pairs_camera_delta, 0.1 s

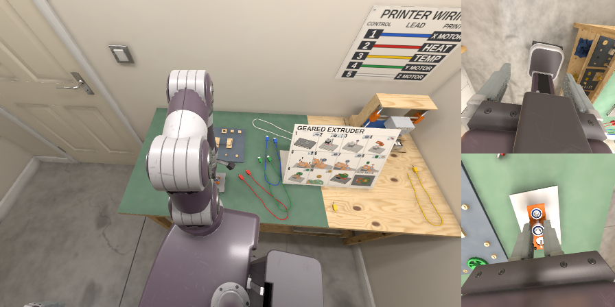R -82 98 838, 1 53 85, -6 85 -53, 21. L -466 442 466, 0 53 85, 18 -84 52, 94. Base. Head -79 58. Camera 1701, 0 -53 -85

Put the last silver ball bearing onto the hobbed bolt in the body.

R: position x=+1 y=+5 z=+8 rotation rx=+0.1 ry=+0.0 rz=+0.0 grip=-21 | L: rotation rx=+0.0 ry=+0.0 rz=+0.0 | base forward=+0 left=+0 turn_left=+0.0
